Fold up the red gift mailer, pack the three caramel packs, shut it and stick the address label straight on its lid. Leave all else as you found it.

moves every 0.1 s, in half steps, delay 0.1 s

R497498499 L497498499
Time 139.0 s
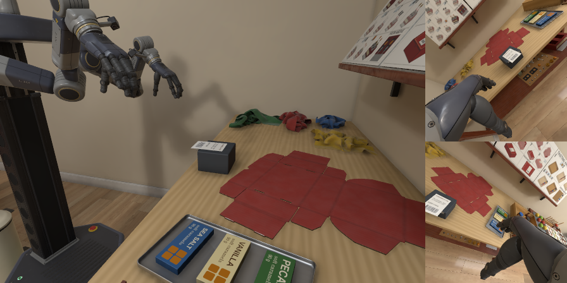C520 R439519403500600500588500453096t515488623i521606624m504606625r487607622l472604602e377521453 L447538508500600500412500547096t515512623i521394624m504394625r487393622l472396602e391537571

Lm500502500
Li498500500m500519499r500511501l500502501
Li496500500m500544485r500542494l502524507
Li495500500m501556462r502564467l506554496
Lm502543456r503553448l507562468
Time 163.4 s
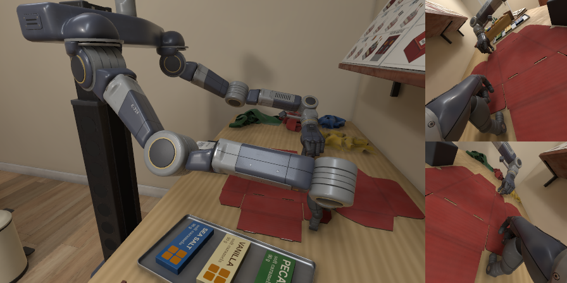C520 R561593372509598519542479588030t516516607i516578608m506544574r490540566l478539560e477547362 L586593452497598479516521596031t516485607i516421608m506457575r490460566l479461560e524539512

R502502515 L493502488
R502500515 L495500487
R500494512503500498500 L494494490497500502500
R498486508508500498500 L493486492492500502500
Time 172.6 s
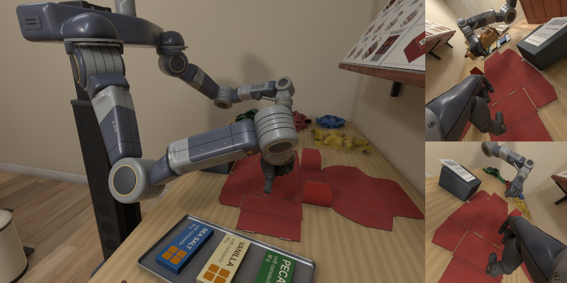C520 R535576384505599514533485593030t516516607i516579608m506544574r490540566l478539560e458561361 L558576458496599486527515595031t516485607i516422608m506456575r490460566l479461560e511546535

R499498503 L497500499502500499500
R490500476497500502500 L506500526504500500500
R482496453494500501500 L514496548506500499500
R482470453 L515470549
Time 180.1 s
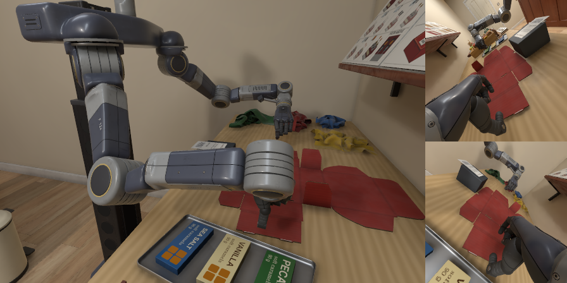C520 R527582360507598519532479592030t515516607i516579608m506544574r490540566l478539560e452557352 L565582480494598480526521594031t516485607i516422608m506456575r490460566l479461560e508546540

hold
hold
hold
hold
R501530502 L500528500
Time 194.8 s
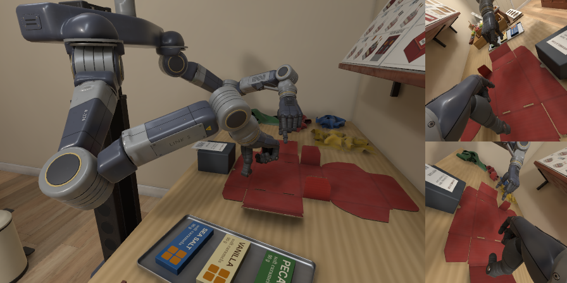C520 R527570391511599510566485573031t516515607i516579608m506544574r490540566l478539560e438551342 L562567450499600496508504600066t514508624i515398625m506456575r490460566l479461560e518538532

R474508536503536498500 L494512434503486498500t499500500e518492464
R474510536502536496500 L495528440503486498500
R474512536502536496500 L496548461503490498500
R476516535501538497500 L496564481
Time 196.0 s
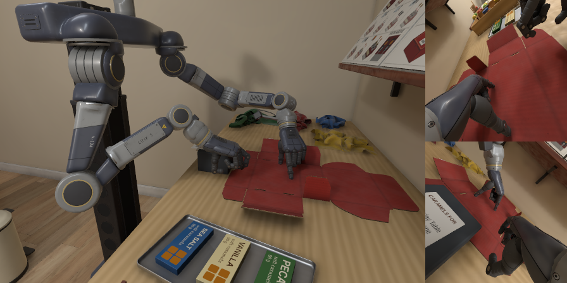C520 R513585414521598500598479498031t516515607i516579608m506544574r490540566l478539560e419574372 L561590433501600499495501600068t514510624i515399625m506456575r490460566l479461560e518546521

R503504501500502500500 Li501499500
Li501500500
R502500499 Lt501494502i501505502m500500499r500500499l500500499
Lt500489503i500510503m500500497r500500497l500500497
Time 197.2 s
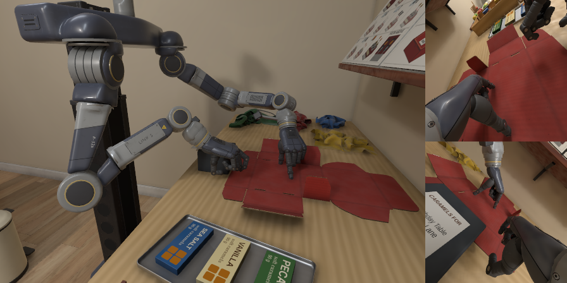C520 R513586414521598499598479495031t516515607i516579608m506544574r490540566l478539560e419575373 L561590432501600499495501600067t515510624i515401626m506456567r490460559l479460554e518546521

R506534499500500512500 Lt500494501r500498500
R507540500500498512500 Lt501490502i501504501m500500501r500499501l500500501
R504530500 Lt501484504i501511503
R508516498 Lt501483504m500499499r499499499l500500499
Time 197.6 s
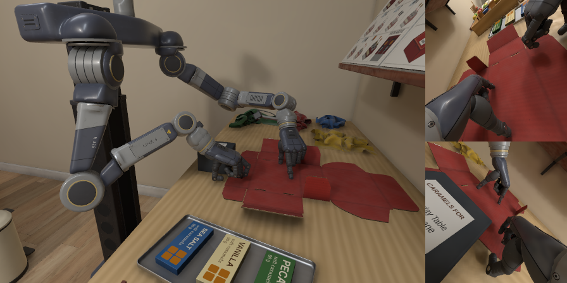C520 R514592414515599499599485495031t516515607i516579608m506544574r490540566l478539560e420575374 L561590432501600499495501600068t515511623i515401626m506456566r490459559l479459553e518546521

R513508495 Lt500487504i500507502m500499498
R516504495 Lm500500497r500499498l500499498
R516504495 Lt501491502i501506501m500500498r500499498
R513502495499502494500 Lt501493502i501504501r500500499
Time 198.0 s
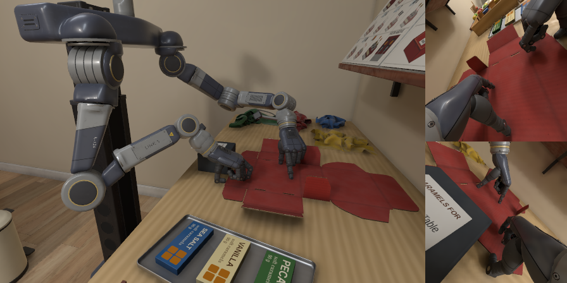C520 R516593413515599499599485496032t516514607i516579608m506544574r490540566l478539560e421576375 L561590432501600499495501600067t514510624i514400625m506456564r490458558l478459552e518546521

R510498497498502485500t500502500 Lt501494502i501503501m500500502r500500501l501500501
R505496497499500478500 Lt501495502i501502501m500500503r500501503l501501502
R503494498498500473500t499504499 Lt501496501m500501504r500501503l501501503
R503492498499500470500e480468447 Lt501497501i501501500m500500504r500501503l500501503
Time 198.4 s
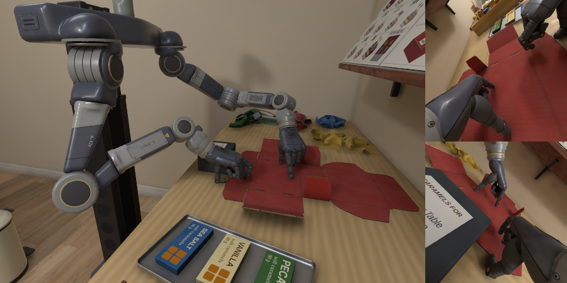C520 R516592413526596498596473495033t517513608i516579608m506544574r490540566l478539560e419573370 L561590432501600499495501600068t514510624i514399625m506456566r490458559l479459553e518546521

R503490498500500468500t499505498e487466445 Lt501495502i501502501m500500504r500501503l500501503
R502488499500500468500e491468452 Lm500500502
R501486502499500470500e494472462 Lt501493502i502503501r500500501
R503484501499500475500t499504498e500478472 Lt501490503i502507502m500500498r500499498l500499499
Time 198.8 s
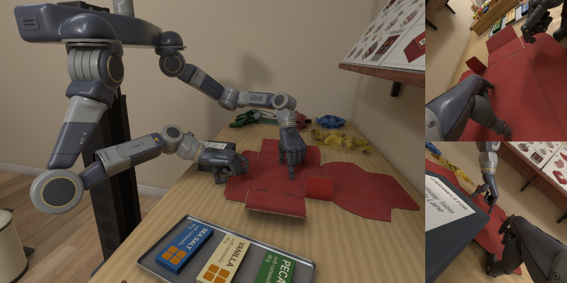C520 R516589413547588497588452495031t516515608i516579608m506544574r490540566l478539560e416566359 L561590432502600499494501600068t514510623i513399625m506456570r490459562l479460556e518546521

R505482501500498479500e502484480 Lt501492502i502505502m500500497l500499498
R511480498e506494490 Lt501494502i502504502
R512478497500500500500t500500499e511502498 Lt501496501i502503501m500500499
R516474495500502512500t501498501 Li502501501m500500502r500500501l501500501
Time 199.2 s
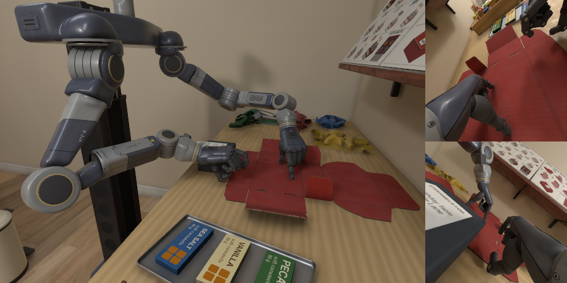C520 R518585412557582497582443496028t515518606i516579608m506544574r490540566l478539560e416563354 L562590432501600499494501600067t514510624i513399625m506456567r490458560l478460555e518546521

R524472493501502525500t501497501 Lt501497501r500501502l501501502
R528476493501500534500 Lm500500503
R528482496502498536500 Li502500500r500501502l500501502
R526490494502500536500e574520531 Lt501497501m500500502
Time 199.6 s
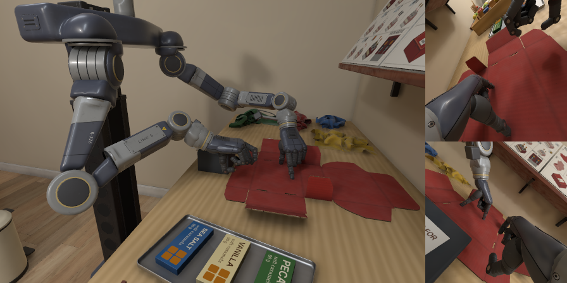C520 R522580411539592497592460495030t516516607i516579608m506544574r490540566l478539560e424568359 L562590432501600499494501600068t514510623i513400625m506456570r490459562l479461556e518546521

R519494496501498534500e583496503 Lm500500502r500500502
R496498509501494525500e555488491 Ll500500501
R474510520500490516500
R465530527500488507500 Lm500500501
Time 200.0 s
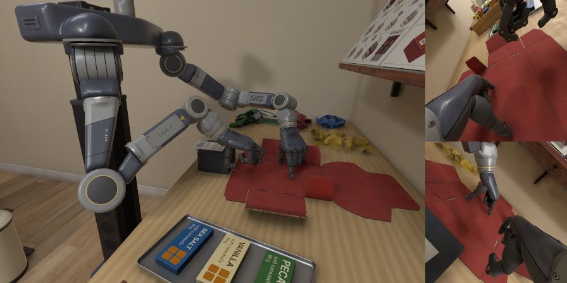C520 R522579412518598499598482499031t516515607i516579608m506544574r490540566l478539560e438569362 L562590432501600499495501600068t515511623i514400625m506456572r490459564l478461558e518546521

R470544531501486497500
R490546527503486489500
R506540518502488487500
R506524510499494491500 Lr500500501
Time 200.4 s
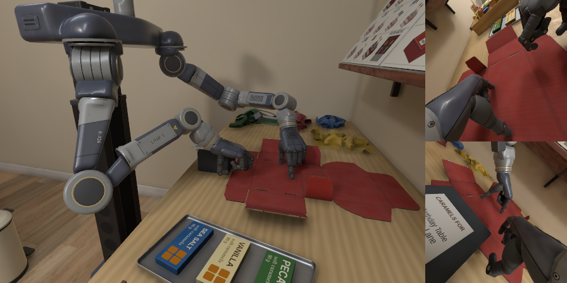C520 R518589418521598502597479509031t516515607i516579608m506544574r490540566l478539560e431569361 L562590432501600499494501600068t514511623i513400625m506456573r490459564l478461558e518546521

R502506503501498497500
Lt501496501l501500501
hold
R499500498 L497526506501500502500
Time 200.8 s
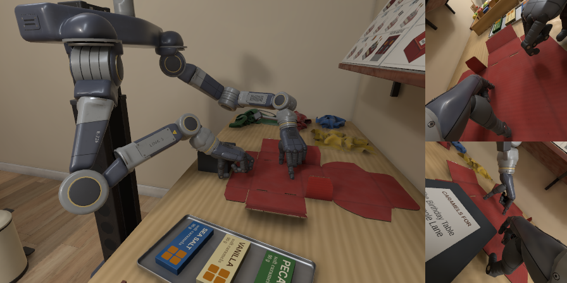C520 R518590419523597502597477511031t516515607i516579608m506544574r490540566l478539560e429568360 L562590432501600499495501600068t514511623i513400625m506456573r490459565l479461559e518546521

R495496491500506500500 L499514505501498502500
R489492485499510503500 L500500504501496502500
R488490484499512503500 L499486503
R485490483499512503500 L496476493501502502500
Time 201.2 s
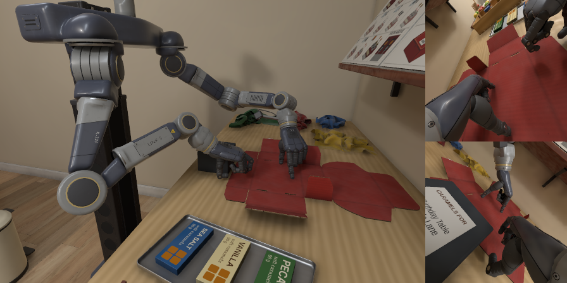C520 R517589416522597501597478506031t516515607i516579608m506544574r490540566l478539560e428568360 L562590432501600500492500600066t515509624i515401626m506456573r490459565l479461559e518546521

R484490484499512503500 L488476463500510500500
R485490483499510503500 L481486432500518500500t500501500i500495499m500500502r500500501l500500501
L482502421500522500500e524480430
R498500497500502500500 L484516428500520500500e517484434
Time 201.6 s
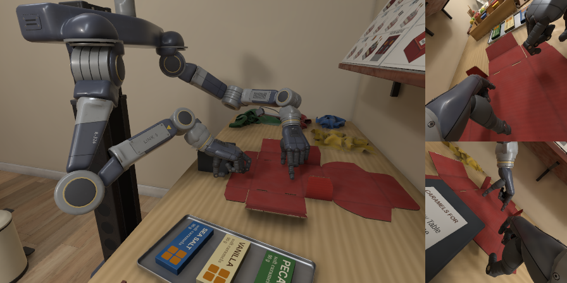C520 R514587413521598499598479498031t516515607i516579608m506544574r490540566l478539560e426568360 L560586422500600500502500600065t515508624i515401626m506456574r490459566l479461559e521543515

L490524459499512498500
L496530489499504498500
L497532502
L498538504
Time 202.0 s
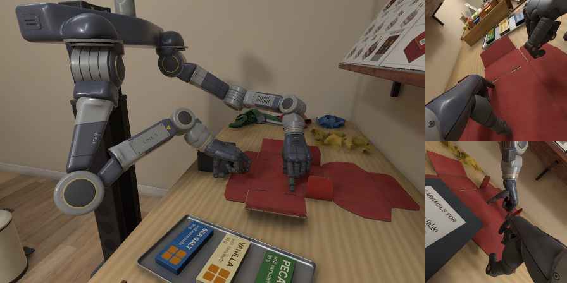C520 R514587413521598499598479497031t516515607i516579608m506544574r490540566l478539560e426569360 L558590414501600499510501600068t515510624i515398625m506456575r490459566l479461560e523542505

L499538505t501498501
Lt501497501
Lt501496501
hold
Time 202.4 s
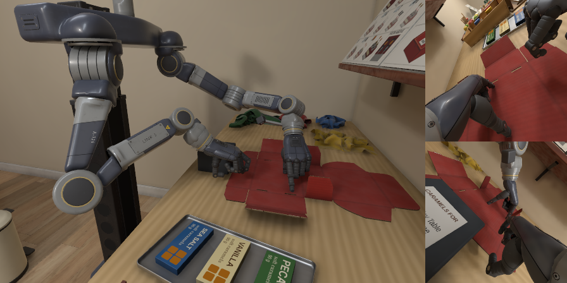C520 R514587413521598499598479497031t516515607i516579608m506544574r490540566l478539560e426568360 L558590414501600499510501600069t514511623i515399625m506456575r490459566l479461560e523542505

Lt501495502i501498500
hold
R502512499500500504500 Lt502494502
R504528500502500511500 L499538505t502494502
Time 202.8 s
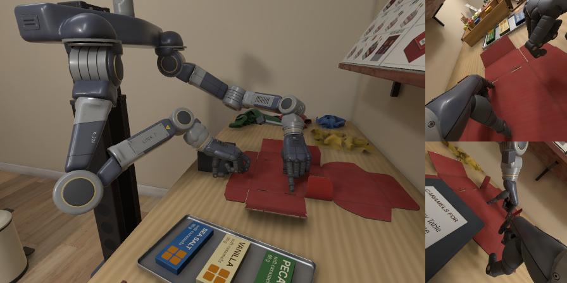C520 R514587413520598499598480497031t516515607i516579608m506544574r490540566l478539560e426569360 L558590414501600499510501600068t514511623i515399625m506456575r490459566l479461560e523542505

R509530499502500511500 Lt502493502
R506524499 Li501498499
R510516497 Lt502492502i501497499
R513508495
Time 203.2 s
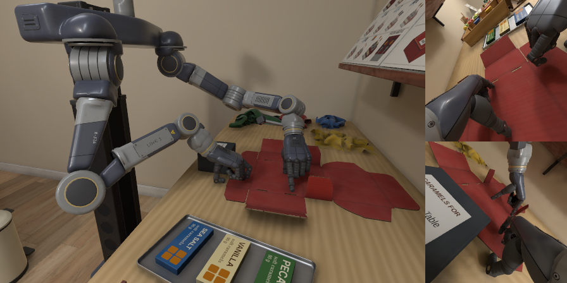C520 R515593413515599499599485497031t516515607i516579608m506544574r490540566l478539560e427569361 L558590414501600499510501600069t515511623i515399625m506456575r490459566l479461560e523542505

R516504495 Lt502491503
R516502495 Lt502490503
R511500496500500496500
R510502497500500493500 Lt502489503
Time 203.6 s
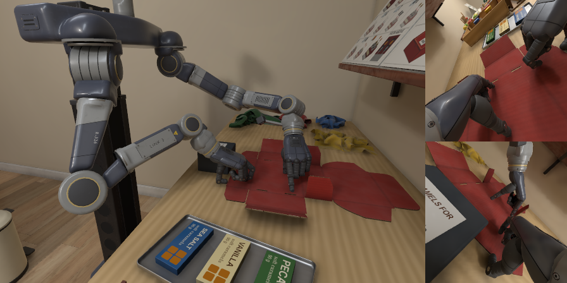C520 R517593412515599500599485497032t516514608i516579608m506544574r490540566l478539560e428570362 L558590414502600499510501600068t515511623i515399625m506456575r490459566l479461560e523542505

L499538505i502497499
Rt499503499 Lt503489503
R504502500500500500500 L504504500500500500500
Rt499504499 Lt503489503
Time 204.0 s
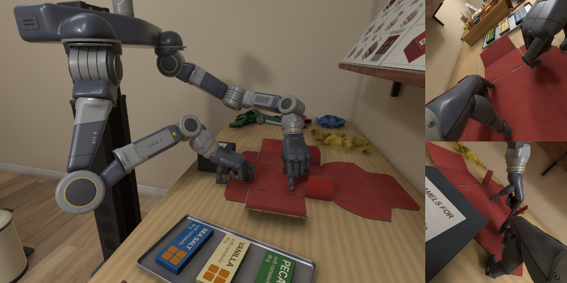C520 R517593412517599500598483497033t516513608i516579608m506544574r490540566l478539560e427569361 L558590414502600500510500600067t515509624i515398625m506456575r490459566l479461560e523542505

hold
R500500500
Lt500495501i500496499
hold
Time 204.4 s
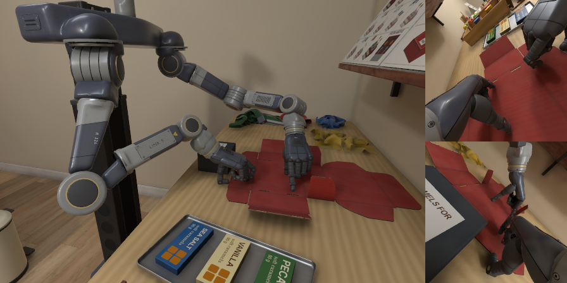C520 R518593412517599500599483497030t516516607i516579608m506544574r490540566l478539560e427569361 L559590414502600500510500600063t516505625i516399625m506456575r490459566l479461560e523542504

R500498500499500494500 L495524503499500503500t501496501i500497499
R502496499498500485500 L491544508499500505500t501497501
R502494499499502478500 L493548511t501496501i499499499
R502492499498502473500 Li500499499
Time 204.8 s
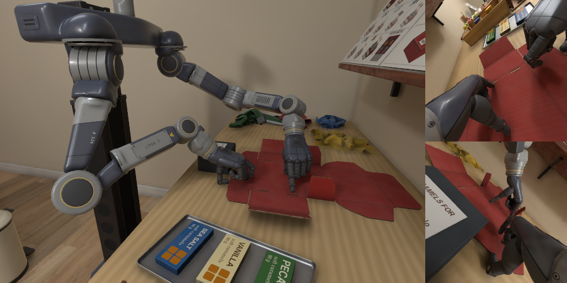C520 R518592412525597499597475497030t516516607i516579608m506544574r490540566l478539560e425568360 L558590413501600500510500600067t513508624i515397624m506456575r490459566l479461560e523542504

R502490499499500470500t499501499 L496546514t504495502
R502488499499500470500 Lt506495502
R502488499499500470500e472484484 Li502499500
R503488501500500472500t498502499e485480479 Lt507495502i503499500
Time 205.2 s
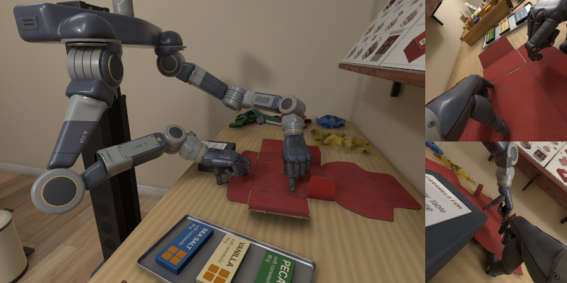C520 R517590412545589498589455497031t516515607i516579608m506544574r490540566l478539560e418565357 L558590413501600500510500600067t512508624i514397624m506456575r490459566l479461560e523542504

R504486500499498478500e495484480 Lt508495502i503500500
R506482499500500484500e501488486
R512480497e512492488 Lt509495502i503500500
R519478496500500504500t499501499e524496490
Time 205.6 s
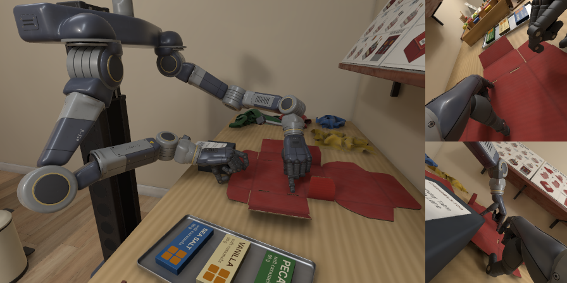C520 R518586412558581498581442497030t515516607i516579608m506544574r490540566l478539560e416562353 L558590413502600500510500600067t512508624i514397624m506456575r490459566l479461560e523542504

R522476494499500519500t501499500e537504497 Lt509495502
R526474494499500531500 Li503499499
R532478495502500538500e575512510 Lt510494501i503498499
R532484495502500543500e604490492
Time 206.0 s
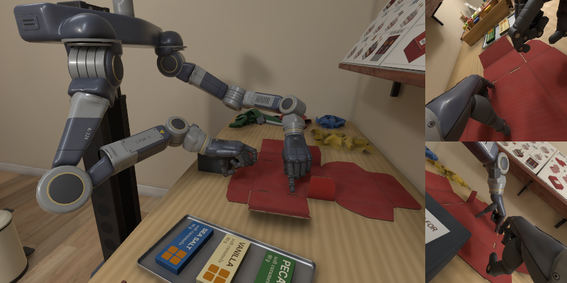C520 R522581410544590498590456497030t516516607i516579608m506544574r490540566l478539560e424562352 L558590413502600500510500600067t513509624i515397625m506456575r490459566l479461560e523542504

R525490499501498541500t500499500e610464478
R497496511500494532500e569470483 Li502497499
R470510520500492521500e518490494 Lt509494502
R461530525501494506500e478508501 Lt509493502i501497498
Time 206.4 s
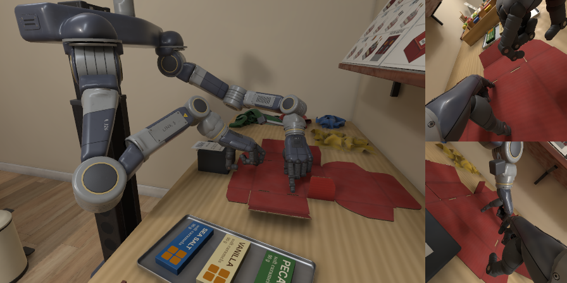C520 R523580411518598500598482500030t516516607i516579608m506544574r490540566l478539560e444558350 L559590413501600500510499599068t515509623i516397625m506456575r490459566l479461560e523542503

R469544523500496496500e462516506
R489546518500498488500e462516506
R505538513501500486500e471510505 Lt510494502i501497498
R508522507e486504504
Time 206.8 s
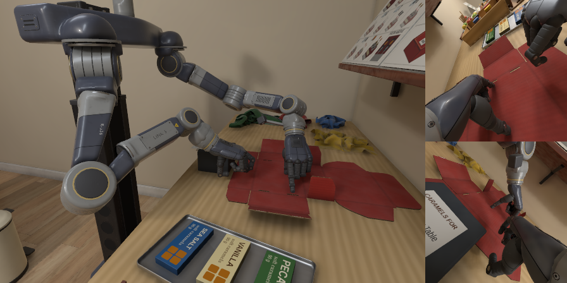C520 R518589415522597500597478502030t516516607i516579608m506544574r490540566l478539560e438560351 L559590413502600501510499599067t514509624i516396624m506456575r490459566l479461560e523542503

Li500496498
hold
R501500502
R500502500 L494544513t511499500i501492496
R494504494500504507500 L496540509i501491496
R488506488500508512500 L498536508t511500500i501491496
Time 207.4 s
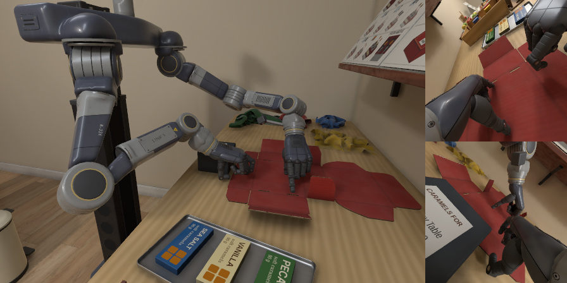C520 R519590416524597501597476502030t516516607i516579608m506544574r490540566l478539560e436561351 L559590413501600501510499599067t514508624i515396624m506456575r490459566l479461560e523542503

R488506488500508512500 L496534509t511500500i501491496
R491506489501508509500 Lt510500500
R495512496 Lt509500500
R501516497 Lt509500500i500495497
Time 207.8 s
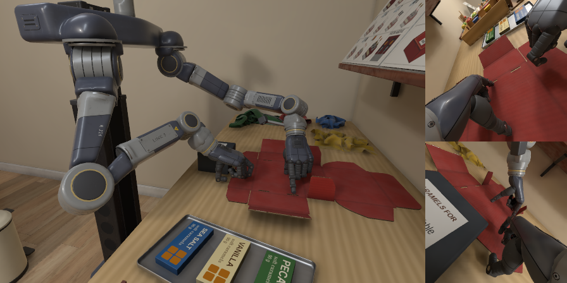C520 R516592413517599500599483496030t516516607i516579608m506544574r490540566l478539560e435561352 L559591413501600501511499599072t516510624i516391622m506456575r490459566l479461560e523541503

R504512500
Lt509501499i500496497
R503506501 Li500496498
Lt510501499
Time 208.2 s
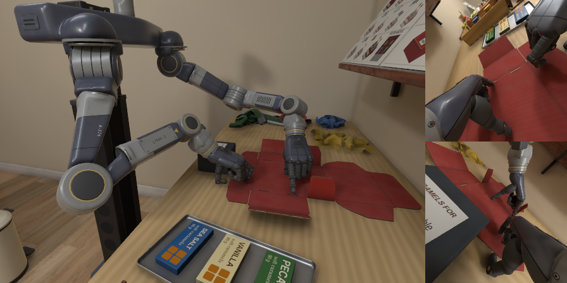C520 R516593412516599500599484496030t516516607i516579608m506544574r490540566l478539560e435561352 L559591413501600501511499599072t516511623i515391622m506456575r490459566l479461560e523541503

Lt511501499i500497498
Lt509500500
R504506500 Lt508499500
R511504498 Li501497498
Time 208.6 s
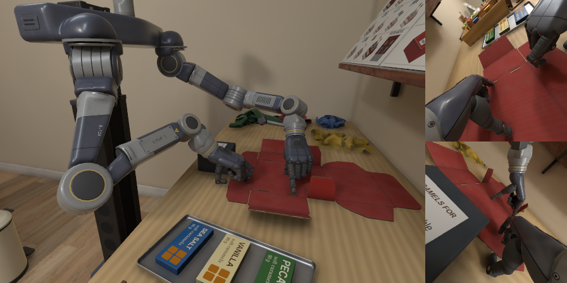C520 R516593412516599500599484496030t516516607i516579608m506544574r490540566l478539560e435561352 L559591413501600500511499599072t516511623i515391622m506456575r490459566l479461560e523542503

R517504497 Lt504498500i501497498
R517504497t500499501 Lt505498500i501498498
R512504497 Lt501498500
Li501498499
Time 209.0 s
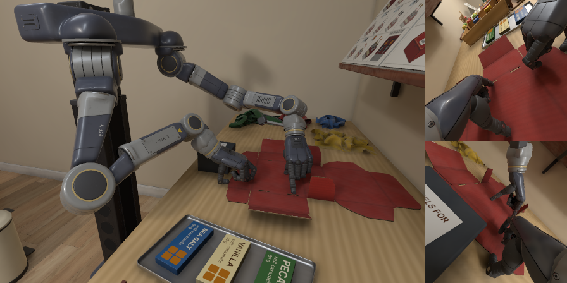C520 R518593412516599500599484496032t516514608i516579608m506544574r490540566l478539560e436562352 L559591413501600500510500599072t514511622i515391622m506456575r490459566l479461560e523542503

Rt500502500 Lt500498501
Lt504498501i502499499
hold
R508504498498502497500t500503499 Lt501497500
R506502499497502488500 Lt505498501i502499499
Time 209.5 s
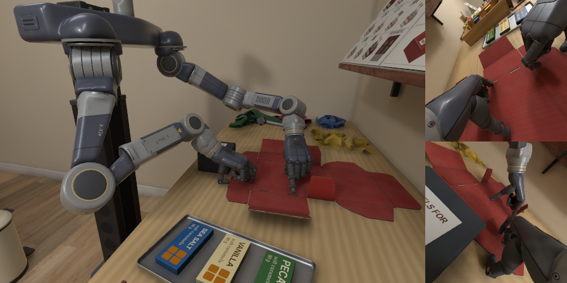C520 R518593412516599500599484496032t516514608i516579608m506544574r490540566l478539560e436561352 L558591413501600500510500600072t513511622i514392622m506456575r490459566l479461560e523542503

R504498500499500478500t499504499 Lt501497501
R504494500498500473500 Lt506498501
R504494500498500476500t499504499 Lt504497501i503499500
R506498499499500487500 Lt506498501
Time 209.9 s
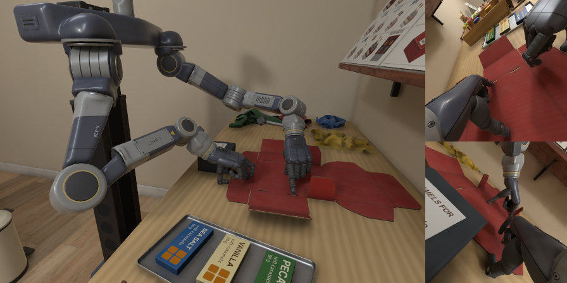C520 R518592412528596499596472495032t517514608i516579608m506544574r490540566l478539560e431562351 L558591413501600500510500600072t513511622i514392622m506456575r490459566l479461560e523542503

Rt498505498 Lt504497501i503500500
R509500499 Lt505498501
Rt498506498 Lt503498501
R508500498499500494500 Lt505498501i502501500
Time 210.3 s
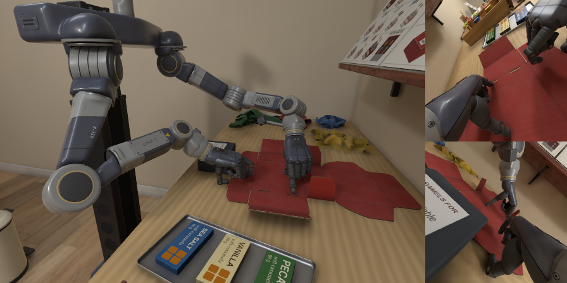C520 R518591412533594499594467496032t516514608i516579608m506544574r490540566l478539560e429561351 L559591413501600500510500600072t513511622i515392623m506456575r490459566l479461560e523542503

R508498498499500482500 Lt503497501
R506496499498500476500t498505497
R503496498498500476500 Lt506497501
R506498499499500478500t499505497 Lt504497501i503500500
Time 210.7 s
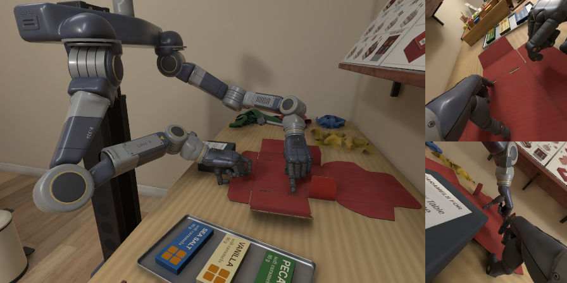C520 R518590412545590498589455496030t516516607i516579608m506544574r490540566l478539560e425561351 L559591413501600500510500600072t512511622i515392623m506456575r490459566l479461560e523542503

R508500498 Lt507497501
hold
hold
R512494497499500491500t499502499
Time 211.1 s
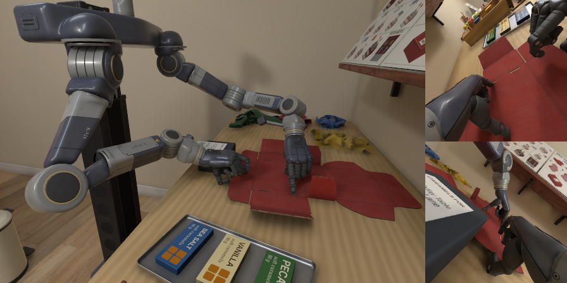C520 R518589412550586498586450496029t516517606i516579608m506544574r490540566l478539560e422560350 L559591413501600499510500600072t513511622i515392623m506456575r490459566l479461560e523542503

R512486497498498485500 Lt505497501
R512482497498498485500 Lt506497501
R511480496498500489500t499502499 Lt502496501
R516478495500500496500t499501499 Lt506497501i502499499
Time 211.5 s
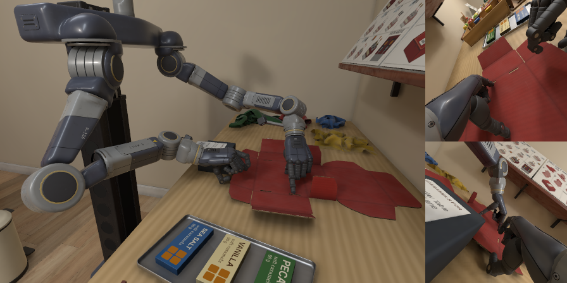C520 R518586412557582498582443497029t516517607i516579608m506544574r490540566l478539560e421560350 L559591413501600499510501600073t513512621i516392623m506456575r490459566l479461560e523542503

R517478497500500504500
R508486502t501497501
Li501499499
Li501499499
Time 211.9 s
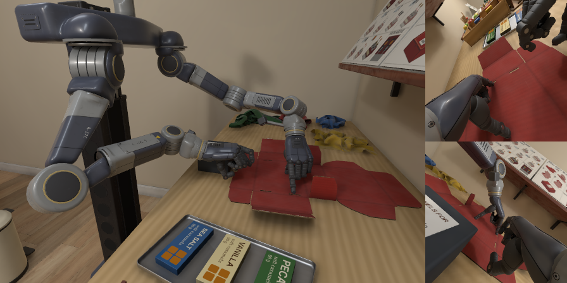C520 R521583411556583498583444497029t515517606i516579608m506544574r490540566l478539560e423560350 L559591413501600499510501600073t513512621i516392623m506456575r490459566l479461560e523542504

hold
Li501499499
hold
R499500503
Li501499499
Lt506496502
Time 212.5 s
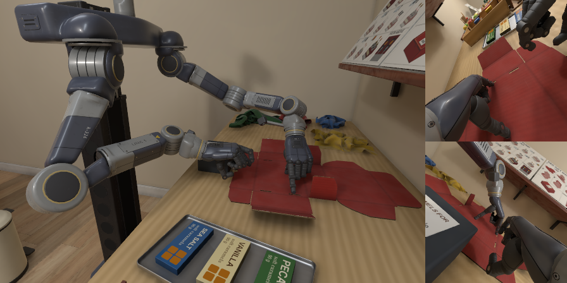C520 R521582411556583498583444497030t516516607i516579608m506544574r490540566l478539560e423560350 L559591413501600499510501599073t513512621i516392623m506456575r490459566l479461560e523542504

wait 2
R503502501500502507500t499494508i499508512 Li501499499
R505504501501502513500t500489515i499516517 Lt504496501
R507504500502502515500t498478516i500522514
R504502500502502515500t500479509i501516505 Lt506496501
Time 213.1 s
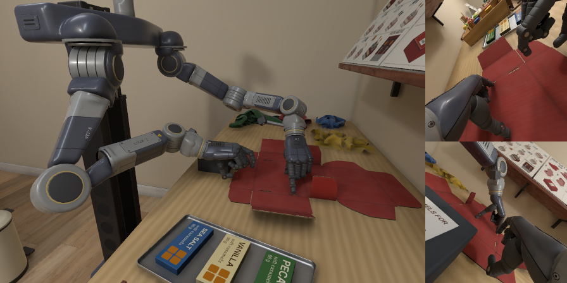C520 R521583411552585498585448496040t515510615i514587619m506544574r490540566l478539560e424561350 L559591413501600499510500600073t513512622i515392623m506456575r490459566l479461560e523542503

R505502501501502513500t501485502 Lt504496501i501499499
R505504501499502514500t500493498i500504499 Lt504496502
R507504500500502516500t500497499 Lt506496502
R507502500502502515500 Lt502496502
